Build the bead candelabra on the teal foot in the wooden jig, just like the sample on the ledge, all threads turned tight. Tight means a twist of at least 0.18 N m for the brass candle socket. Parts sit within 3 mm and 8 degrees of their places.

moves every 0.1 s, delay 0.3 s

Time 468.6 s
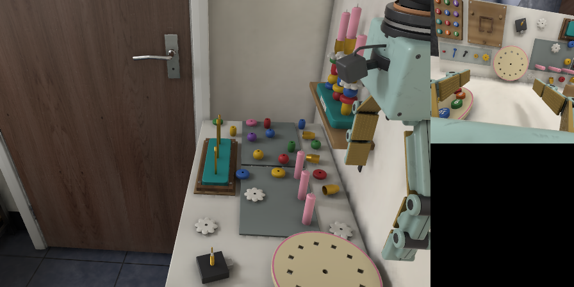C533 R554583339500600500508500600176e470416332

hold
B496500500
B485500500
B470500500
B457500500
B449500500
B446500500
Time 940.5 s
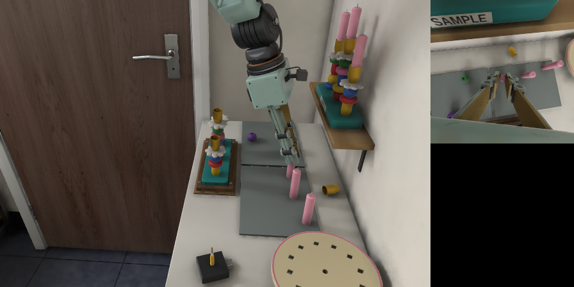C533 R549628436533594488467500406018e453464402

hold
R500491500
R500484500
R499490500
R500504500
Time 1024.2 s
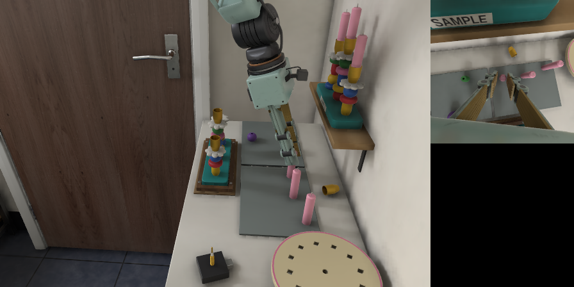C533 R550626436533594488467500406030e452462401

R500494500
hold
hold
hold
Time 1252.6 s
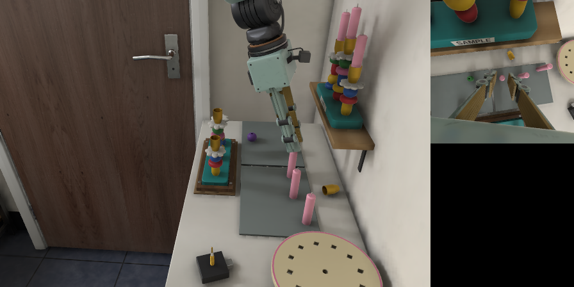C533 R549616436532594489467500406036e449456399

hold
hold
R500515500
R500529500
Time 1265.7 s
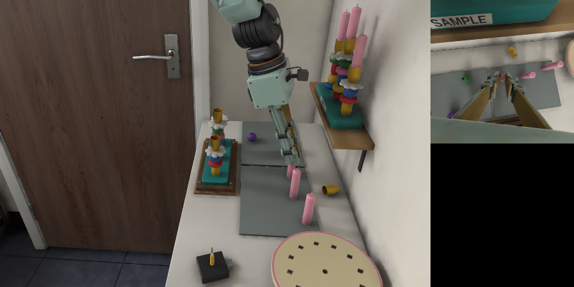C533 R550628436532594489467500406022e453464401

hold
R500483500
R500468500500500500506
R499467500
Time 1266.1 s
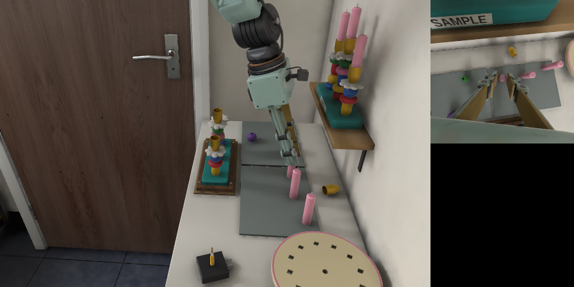C533 R549628436532594488467500406030e453464401

R500480500
R500493500
hold
R500500501
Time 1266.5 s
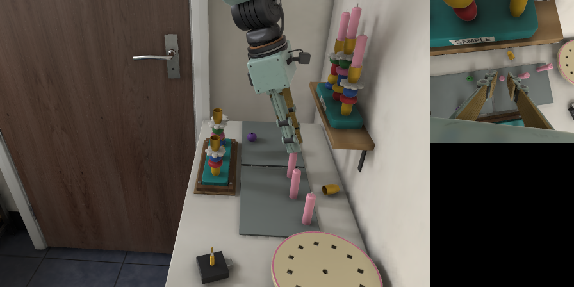C533 R549617436532594489467500406036e449457399

R500500500
hold
hold
R500516500
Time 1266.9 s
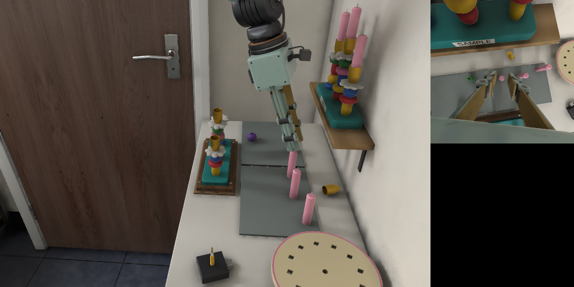C533 R549616436532594489467500406036e449456399

R500530500
R501533500
R500522500
R500510500
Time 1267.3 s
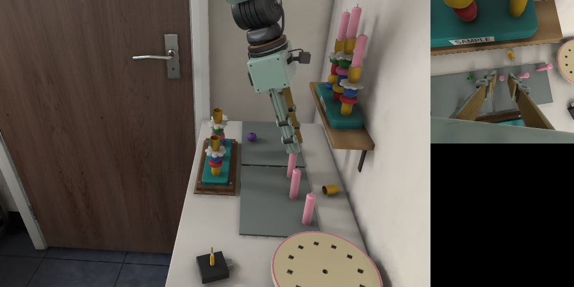C533 R549622436532594488467500406036e451460400

hold
hold
R500499500500500500478
hold
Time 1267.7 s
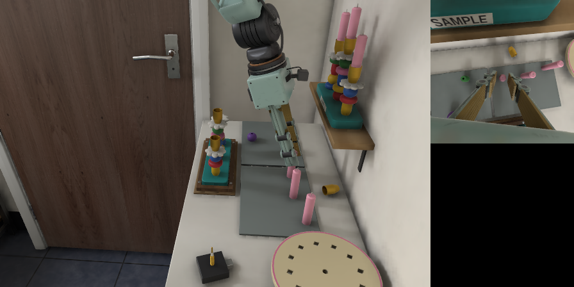C533 R550628436532594488467500406036e453464401

hold
hold
hold
hold
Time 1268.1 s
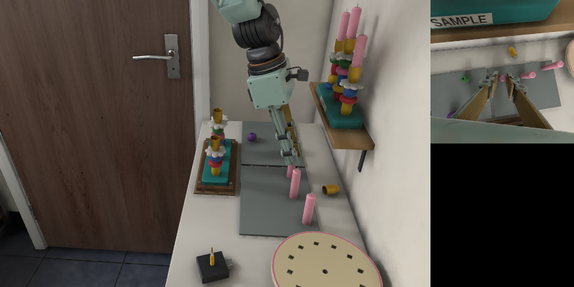C533 R550628436532594488467500406019e453464401

R500500500500500500493
R500500500500500500504
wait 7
R500491500
R500484500
R499490500
R500504500
R501512500500500500500
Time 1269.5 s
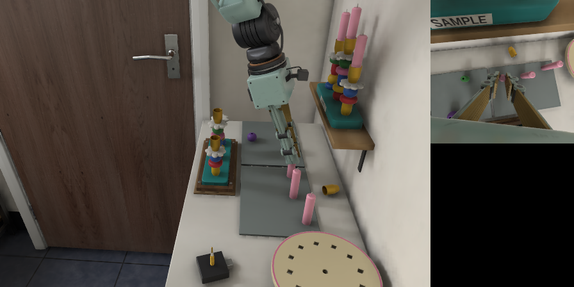C533 R550626436532594488467500406018e452462401

R500510501
R500506501
R500502500
hold
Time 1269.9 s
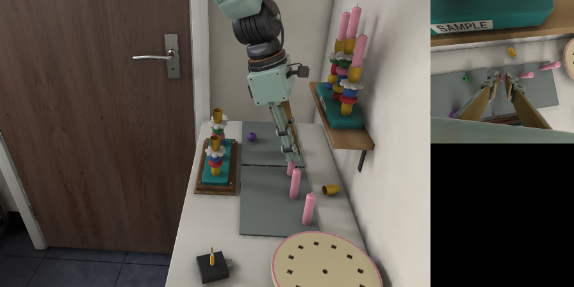C533 R549627436532594488467500406018e453464401

hold
R500501500500500500511
hold
R500500500
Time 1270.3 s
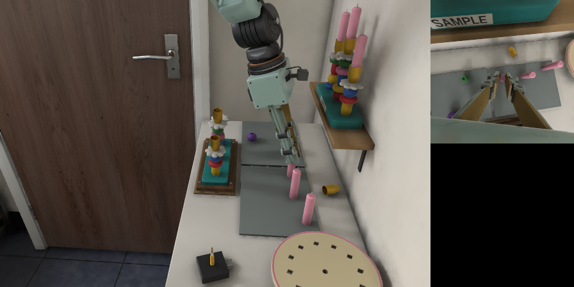C533 R550628436532594489467500406018e453464401

hold
hold
hold
R500483500
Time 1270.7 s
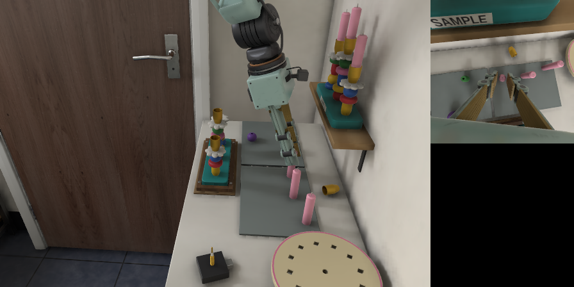C533 R550628436532594489467500406030e453464401

R500468500500500500506
R499466500
R500480500
R500493499
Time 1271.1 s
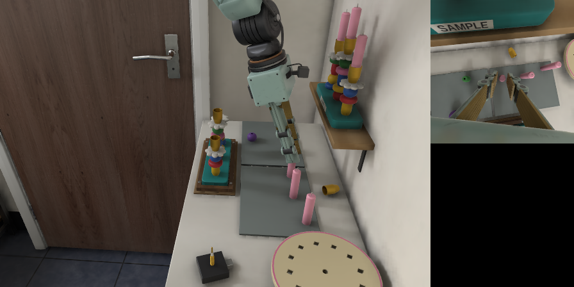C533 R549619436533594489467500406030e451460400

hold
hold
hold
hold
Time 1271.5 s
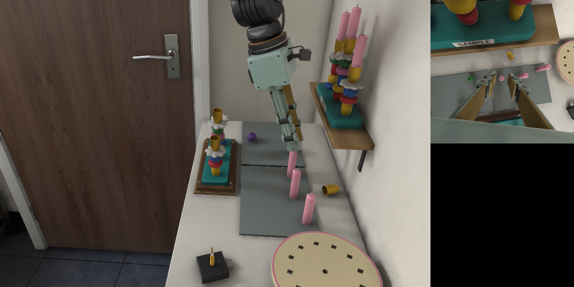C533 R549616436532594489467500406036e449456399

hold
R500515501
R500530501
R501533501
R500522500
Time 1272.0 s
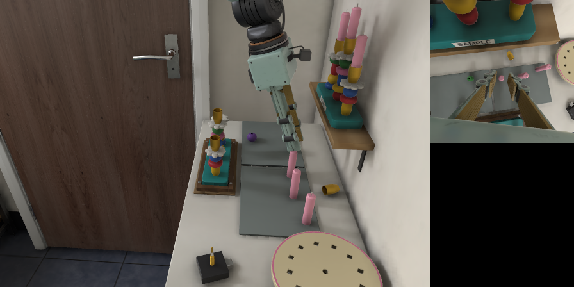C533 R549616436532594489467500406036e449458399

R500509501
R499504500
hold
R500500500500500500478
